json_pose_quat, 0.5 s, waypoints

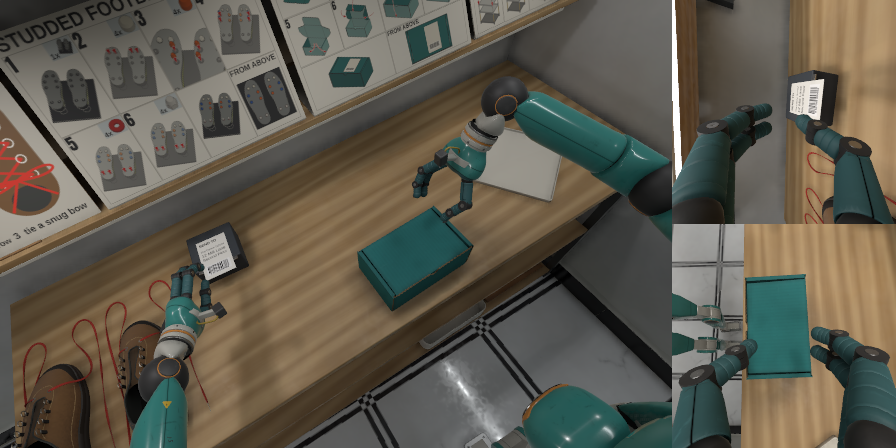R 563 -122 1015, 0 50 -87, 100 1 0, 59, tips 0 -39 145, 12 37 146, -12 38 147. L 711 373 970, 84 -37 -39, -41 3 -91, 26, tips 0 22 145, 12 -21 146, -12 -21 147. Base. Camera 263 229 1636, 50 -21 -84, -52 -85 -10
{"right": {"position": [0.563, -0.122, 1.015], "rotation": [0.183, -0.681, -0.686, -0.181], "gripper": 0.059, "thumb": [0.000, -0.039, 0.145], "index": [0.012, 0.037, 0.146], "middle": [-0.012, 0.038, 0.147]}, "left": {"position": [0.711, 0.373, 0.970], "rotation": [0.268, -0.503, 0.666, -0.481], "gripper": 0.026, "thumb": [0.000, 0.022, 0.145], "index": [0.012, -0.021, 0.146], "middle": [-0.012, -0.021, 0.147]}, "base": [0.000, 0.000, 0.000]}

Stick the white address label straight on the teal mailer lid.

{"right": {"position": [0.563, -0.122, 1.005], "gripper": 0.060, "middle": [-0.012, 0.037, 0.147]}, "left": {"position": [0.716, 0.366, 0.915], "rotation": [0.282, -0.497, 0.659, -0.489], "thumb": [0.000, 0.021, 0.145]}}
